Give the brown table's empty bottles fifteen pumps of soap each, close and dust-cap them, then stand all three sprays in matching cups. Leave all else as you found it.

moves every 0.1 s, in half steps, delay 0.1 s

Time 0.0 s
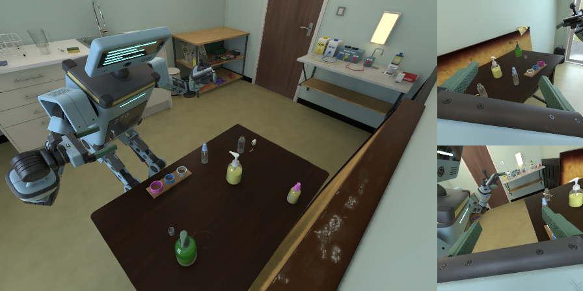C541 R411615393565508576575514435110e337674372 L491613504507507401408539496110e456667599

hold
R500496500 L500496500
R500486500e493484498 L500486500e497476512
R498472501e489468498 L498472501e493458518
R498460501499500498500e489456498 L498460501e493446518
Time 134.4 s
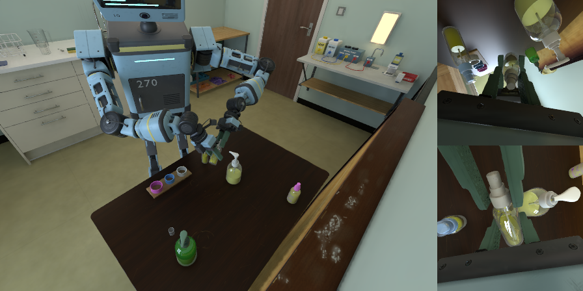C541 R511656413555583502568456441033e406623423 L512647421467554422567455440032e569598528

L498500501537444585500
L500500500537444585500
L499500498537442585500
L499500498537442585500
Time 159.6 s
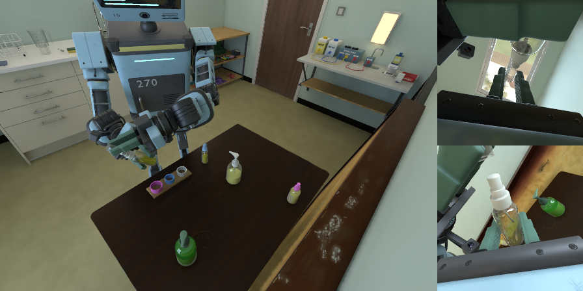C541 R458609357575519437445571456033e380648438 L440591349416526452552513416019e496600447

hold
hold
hold
hold
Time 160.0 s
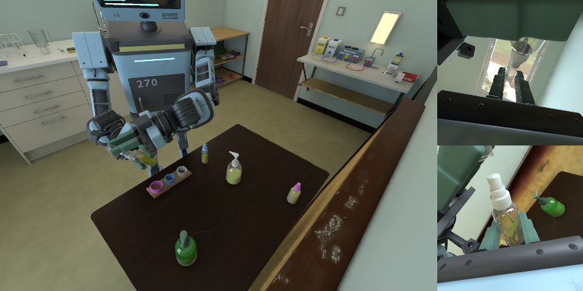C541 R458609357575519437445571456033e380648438 L440591349416526452552513416019e496600447

hold
hold
hold
hold
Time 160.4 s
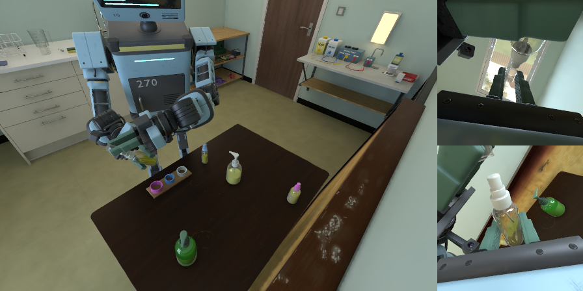C541 R458609357575519437445571456033e380648438 L440591349416526452552513416019e496600447

hold
hold
hold
hold
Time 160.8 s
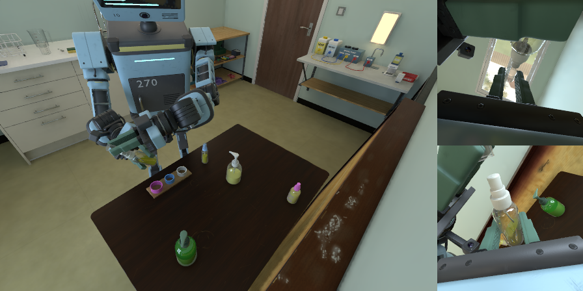C541 R458609357575519437445571456033e380648438 L440591349416526452552513416019e496600447

hold
hold
hold
hold
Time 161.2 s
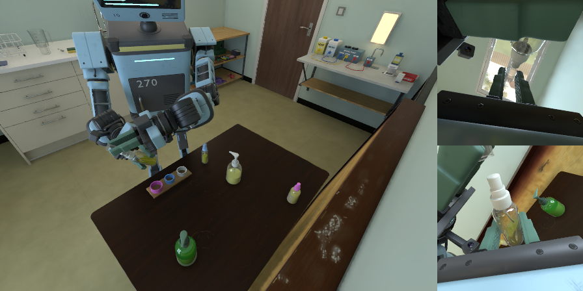C541 R458609357575519437445571456033e380648438 L440591349416526452552513416019e496600447

hold
hold
hold
hold
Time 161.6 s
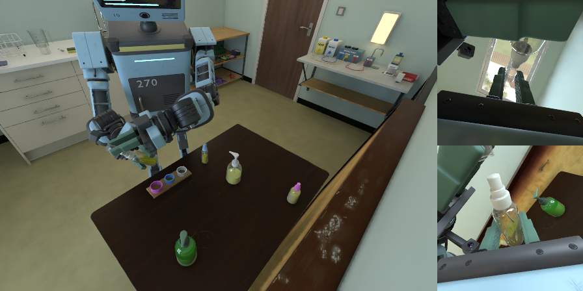C541 R458609357575519437445571456033e380648438 L440591349416526452552513416019e496600447

L505506504
L510512507498500501500e516516505
L513514508
L510512507
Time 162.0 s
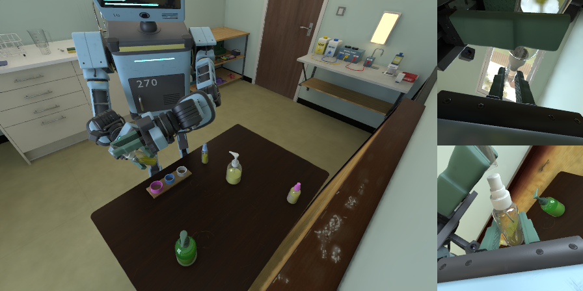C541 R458609357575519437445571456033e380648438 L442593350416525452552512416019e499603449

L509512506502502493500
L506512505508502487500
L505514504509502486500
L506518505508502487500
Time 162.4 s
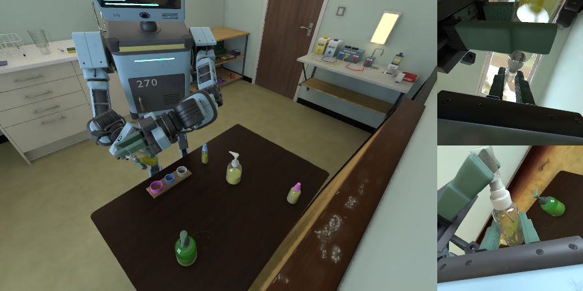C541 R458609358576519437445571456033e380648438 L443595351417532454552512415019e500601448

L506516505
L508516507
L508516507
L509514506
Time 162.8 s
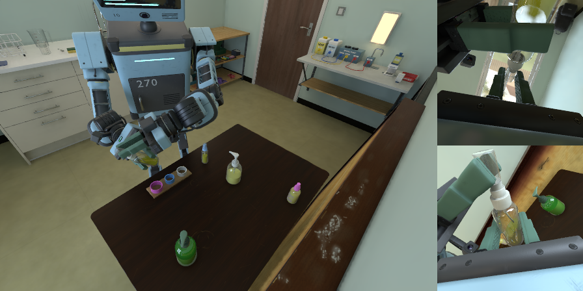C541 R459610358576520437445571456033e380648438 L443596351418534454552511415019e501602449

hold
L509510506
L512510506503500498500
L513508508
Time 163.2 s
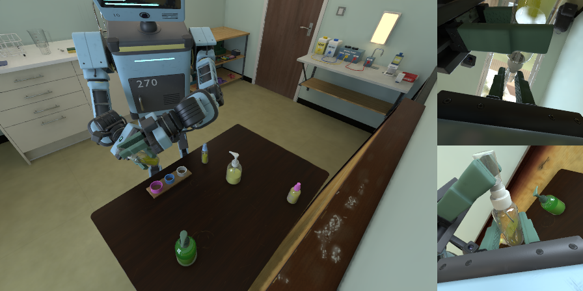C541 R459610358576520438445571456033e380648438 L444596352418533454552511415019e501602449

L512510506503500500500
L512512506500500503500
L512514506499500506500
L512516506499500508500
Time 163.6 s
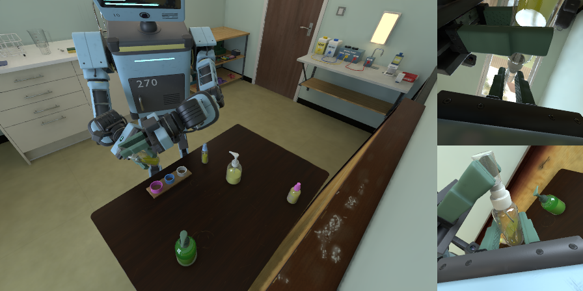C541 R459610359576520438445571456033e380648438 L444596352416528453552511415019e501605450

L512516506498498507500
L511518505500498503500
hold
hold
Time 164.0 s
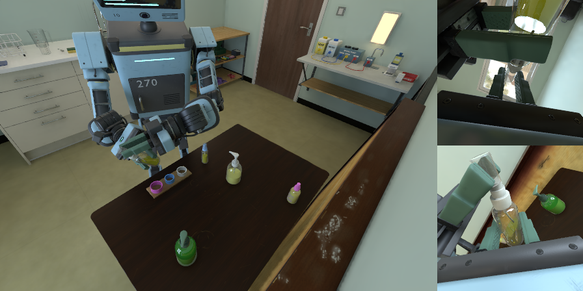C541 R459610359576520438445571456033e380648438 L444596352416522451552511415019e501609451

hold
L508512504
L504510502
L499504498
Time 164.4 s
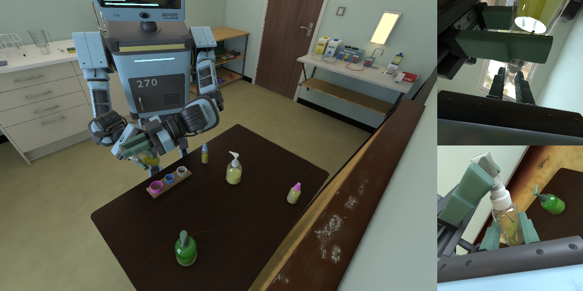C541 R459610358576520438445571456033e380648438 L444596352416522451552511415019e501609451

L496500495
L496498495
L499500496
L502502499502500499500
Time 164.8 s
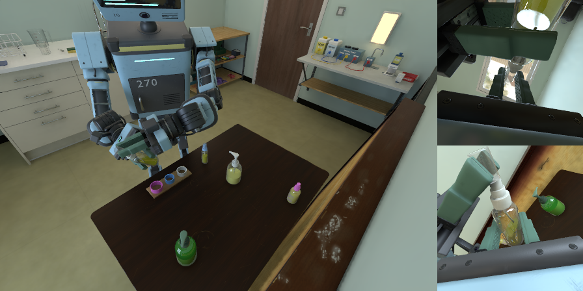C541 R458609358576519438445571456033e380648438 L443594351416524452552512415019e500606450

hold
L503504500
hold
hold
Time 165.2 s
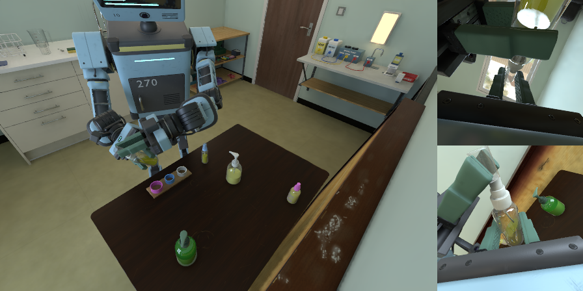C541 R458609358576519438445571456033e380648438 L443594351416523452552512415019e500606450

hold
hold
hold
hold
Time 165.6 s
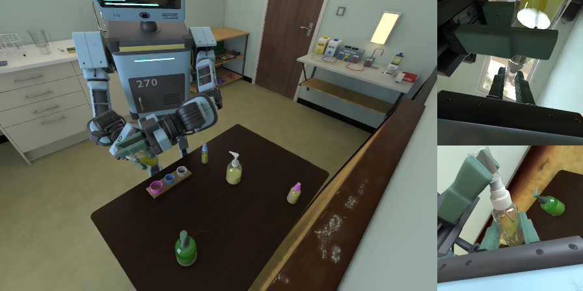C541 R458609358576519438445571456033e380648438 L443594351416523452552512415019e500606450

hold
hold
hold
hold
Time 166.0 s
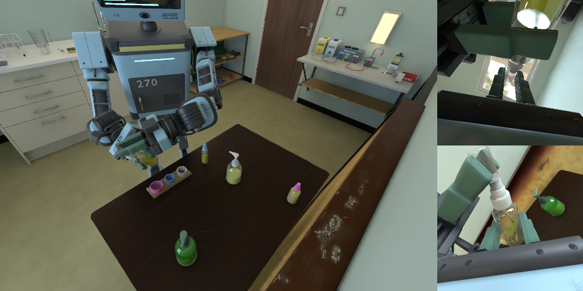C541 R458609358576519438445571456033e380648438 L443594351416523452552512415019e500606450

hold
hold
hold
hold
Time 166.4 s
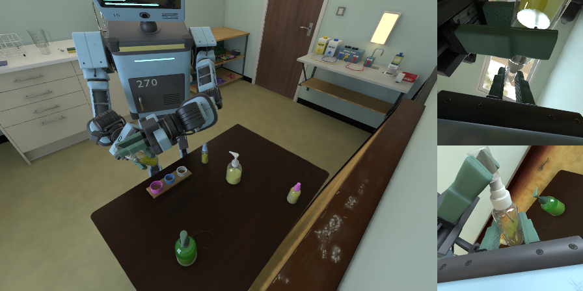C541 R458609358576519438445571456033e380648438 L443594351416523452552512415019e500606450

hold
hold
hold
hold
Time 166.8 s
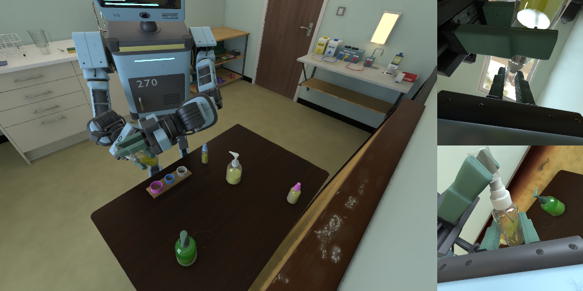C541 R458609358576519438445571456033e380648438 L443594351416523452552512415019e500606450

hold
hold
hold
hold
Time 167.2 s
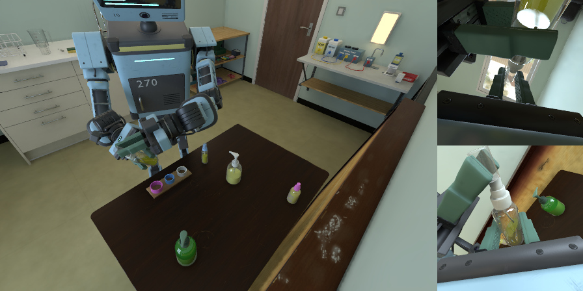C541 R458609358576519438445571456033e380648438 L443594351416523452552512415019e500606450

hold
L506508501505492504500
L510512500509486509500
L513514501509488509500
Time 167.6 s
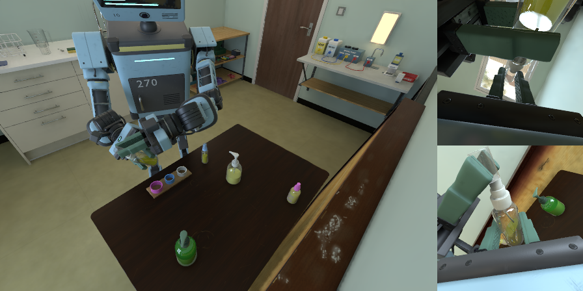C541 R458610358576520438445571456033e380648438 L443595351417522448556516418019e500609451

L516514501508492507500
L515514504505494504500
L515516504
L512516503
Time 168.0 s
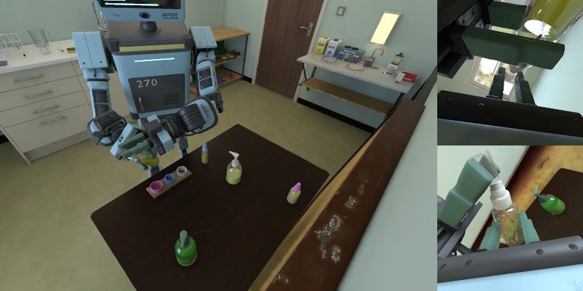C541 R459610358576520438445571456033e380648438 L444595351419519445558520421019e501612452

L512516503
L511518505
L509518506
L506518508504500495500
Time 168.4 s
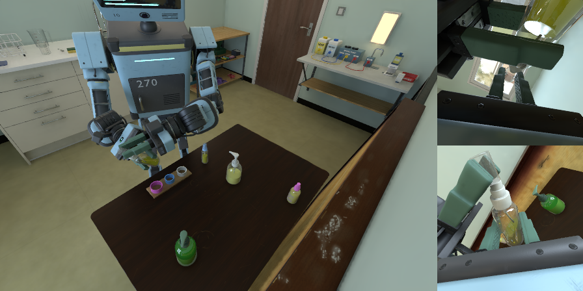C541 R459611358576520438445571456033e380648438 L445596351419518445558520421019e501613453

L504518509504502495500
L506520508502504493500
L508520507502504493500
L510520507502508489500
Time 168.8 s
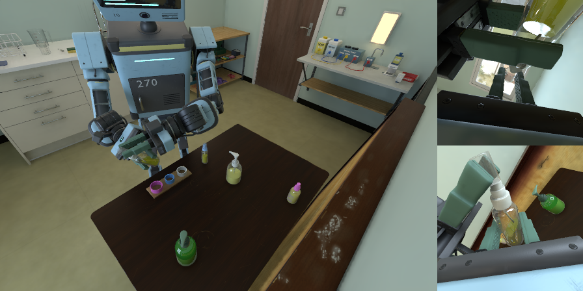C541 R459611359576520438445571456033e380649439 L444596352418519446557517420019e502613453

L513522508502510486500
L514522505503508488500
L514520505503506490500
hold
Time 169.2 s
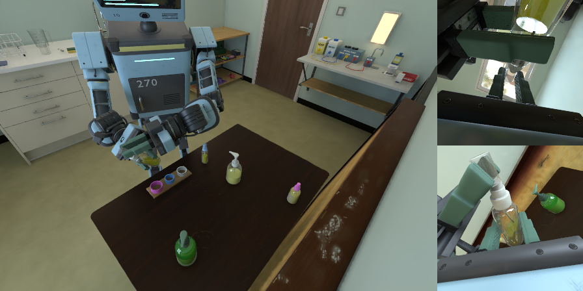C541 R460611359576521439445571456033e380648438 L445596352416522450553511416019e502610451

hold
hold
L510518503
L507514500
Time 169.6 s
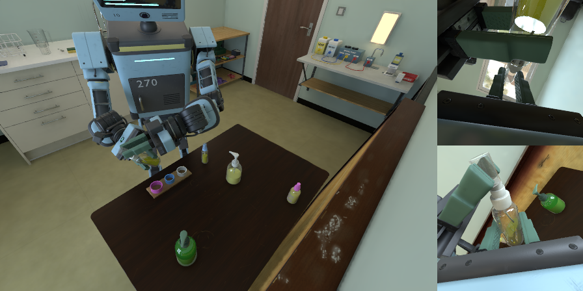C541 R460611359576521438445571456033e380648438 L445596352416522450553511416019e502609451

L503508498
L499502496
L499502496
L500504497
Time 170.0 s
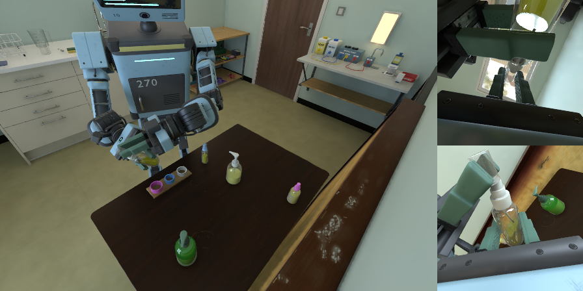C541 R459610358576520438445571456033e380648438 L443595351416524451553512416019e500607450

L503506498
hold
hold
hold
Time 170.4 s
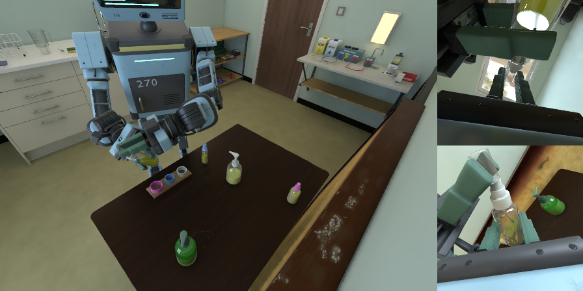C541 R459610358576520438445572456033e380648438 L443595351416524451553512416019e500606450

hold
hold
hold
hold
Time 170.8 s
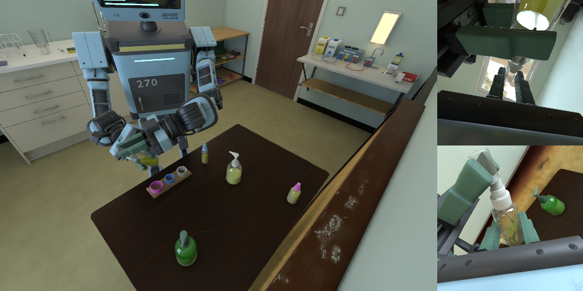C541 R459610358576520438445572456033e380648438 L443595351416524451553512416019e500606450

hold
hold
hold
hold
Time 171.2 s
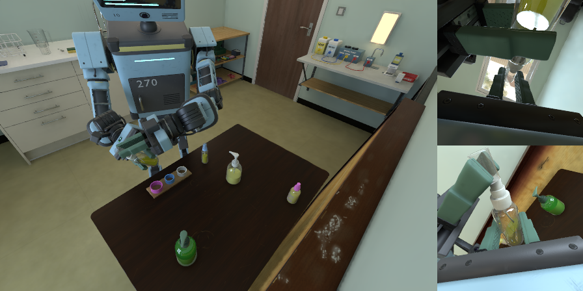C541 R459610358576520438445572456033e380648438 L443595351416524451553512416019e500606450

hold
hold
hold
hold
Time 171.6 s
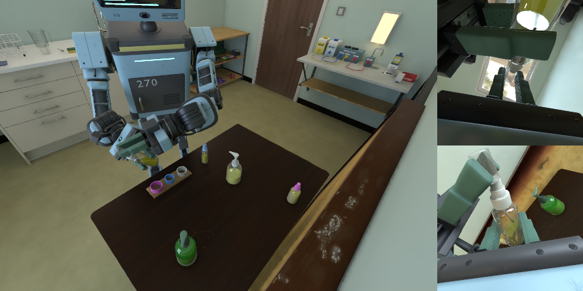C541 R459610358576520438445571456033e380648438 L443595351416524451553512416019e500606450

hold
hold
hold
hold
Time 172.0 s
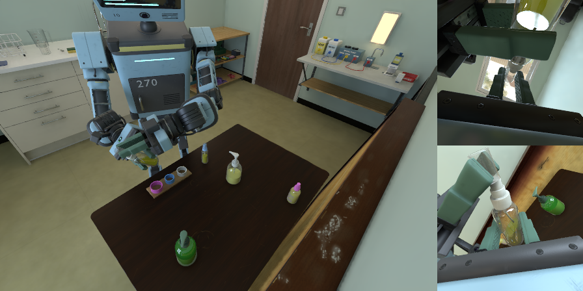C541 R459610358576520438445571456033e380648438 L443595351416524451553512416019e500606450

hold
hold
hold
hold
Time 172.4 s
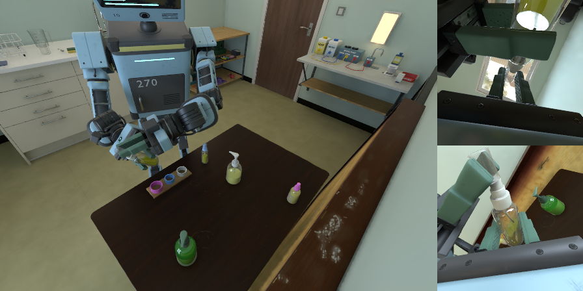C541 R459610358576520438445571456033e380648438 L443595351416524451553512416019e500606450

L506508501496502498500
L507510502492506499500
L509512506490508500500
L509514509492506499500
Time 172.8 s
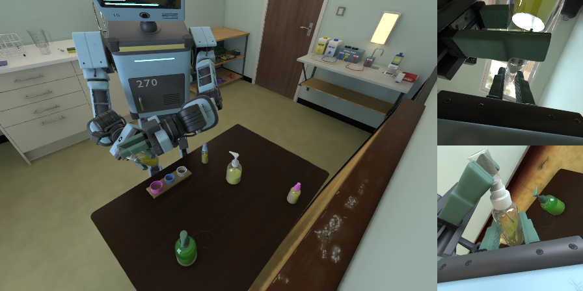C541 R459610358576520438445571456033e380648438 L444595351414521453549507413019e500607450

L510514507
L510516507
L512516506
L512518506
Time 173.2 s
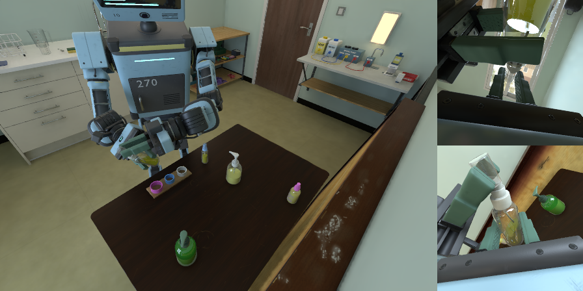C541 R459610358576520438445571456033e380648438 L444596352414519453549505413019e500609451

L512518503
L511518502
L512518499
L510520497508498497500
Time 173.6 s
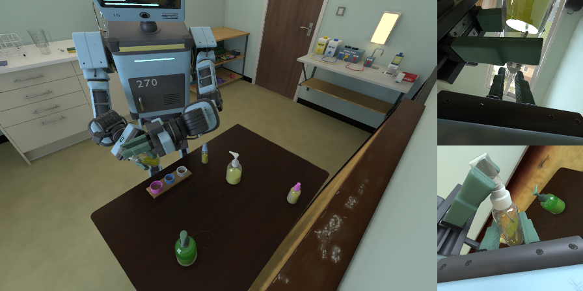C541 R459611358576520438445571456033e380648438 L444596352413518453548505412019e500609451

L512520499509498496500
L513520501511496495500
L514520505512494493500
L515522507515492494500
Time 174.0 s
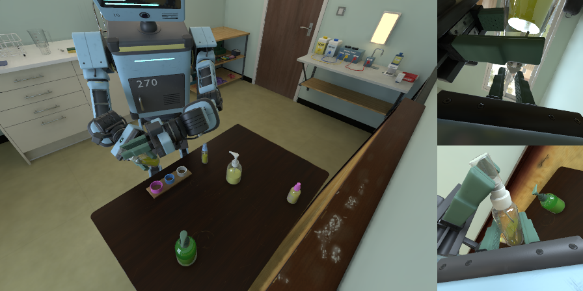C541 R459611358576521439445572456033e380648438 L445597352415521452550508414019e501609451

L513522508515492494500
L513522508512494493500
hold
hold
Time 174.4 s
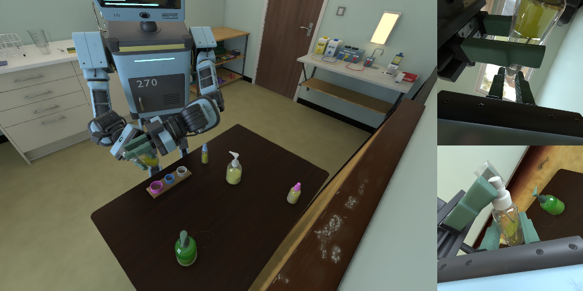C541 R459610358576520438445571456033e380648438 L446598353417525450554512417019e503610452

hold
L503510500
L502506499
L496500495
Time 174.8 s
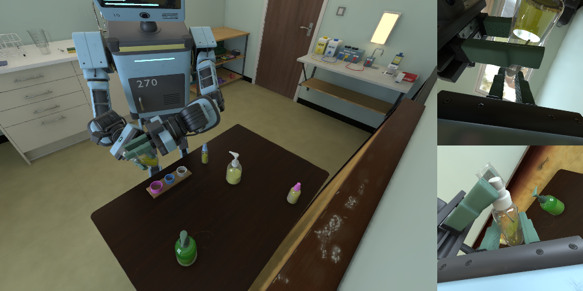C541 R459610358576520438445571456033e380648438 L446598352417526450554513417019e502610451

L492496493
L492494493
L494496495
L496498495
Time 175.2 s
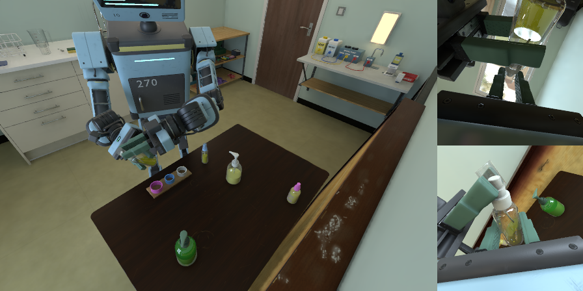C541 R458609357575519437445572456033e380648437 L444596351417527451554513417019e501607450

hold
L498500497
hold
hold
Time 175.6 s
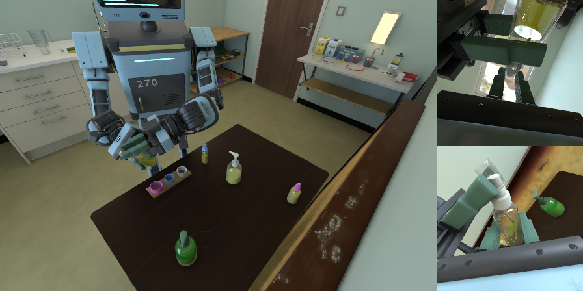C541 R458609357575519437445572456033e380648437 L444596351417527451554513417019e501607450

hold
hold
hold
hold
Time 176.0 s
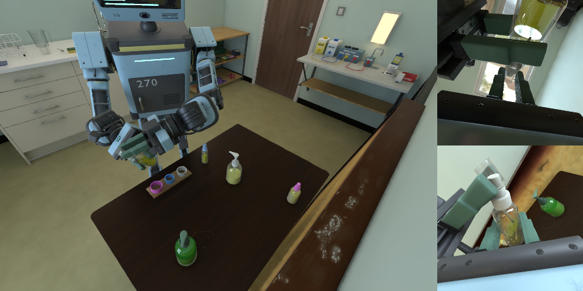C541 R458609357575519437445572456033e380648437 L444596351417527451554513417019e501607450

hold
hold
hold
hold
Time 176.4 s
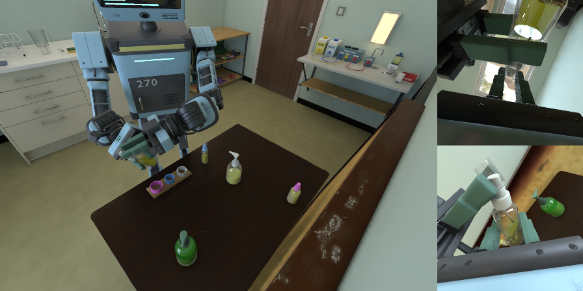C541 R458609357575519437445572456033e380648437 L444596351417527451554513417019e501607450

hold
hold
hold
hold
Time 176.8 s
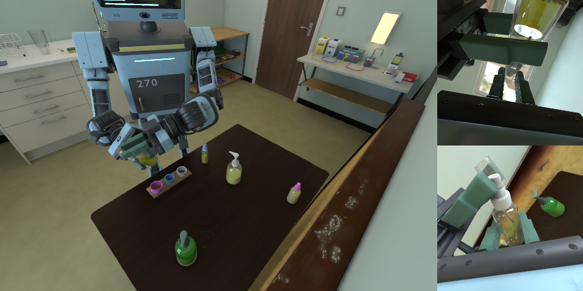C541 R458609357575519437446572456033e380648438 L444596351417527450554513417019e501607450

hold
hold
hold
hold
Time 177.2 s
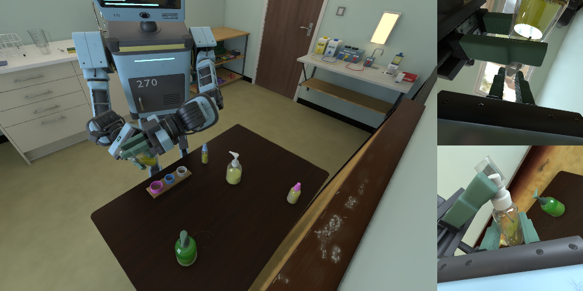C541 R458609357575519437446572456033e380648438 L444596351417527450554513417019e501607450

hold
hold
L499502498500500497500
L493500498505502489500
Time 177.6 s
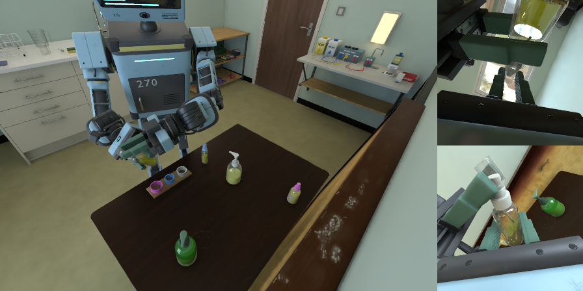C541 R458609357575519437446572456033e380648438 L444596351418527450554513417019e501607450

L490500497509504481500
L492504499508504484500
L496510501506502488500
L500514503
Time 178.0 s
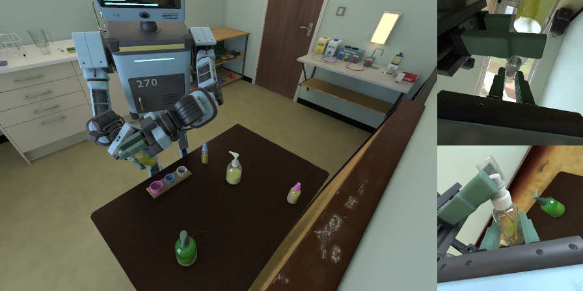C541 R458609357575519437446572457033e380648438 L444596351420539454554512416019e500600448

L502512503
L502512503
L501512504
L502510503
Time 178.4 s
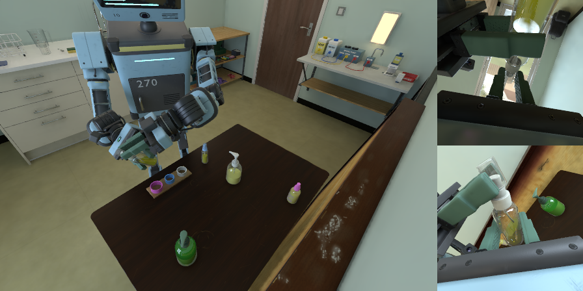C541 R458609357575519437446572457033e380648438 L444597352420539454554511416019e501601448

L502508503
L505506504
L505506504500500500500
L505508504500500503500
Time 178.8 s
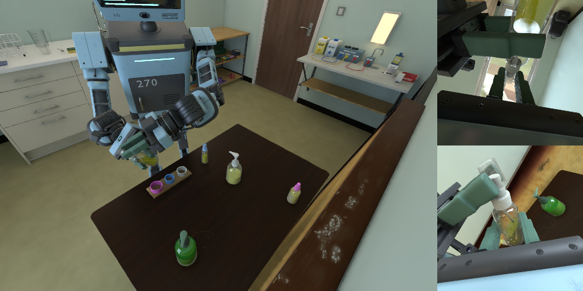C541 R458609358576519437446571456033e380648438 L445597352420538454554511416019e502602449

L505510504499500506500
L505512504496500508500
L505514504494498509500
L505516504496498508500
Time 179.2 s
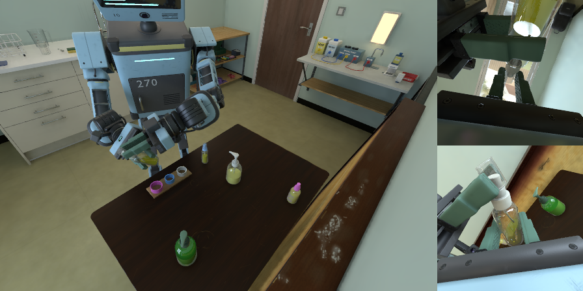C541 R459610358576519438445571456033e380648438 L445597352418531451554511416019e502607450

L505516504499500506500
hold
hold
hold
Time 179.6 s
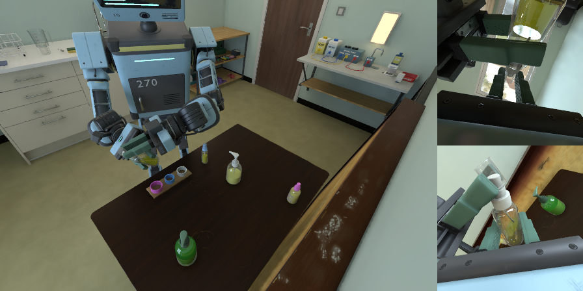C541 R459610358576519438445571456033e380648438 L445597352417527451553511416019e502609451

L501512502
L500508500
L495502496
L491498494
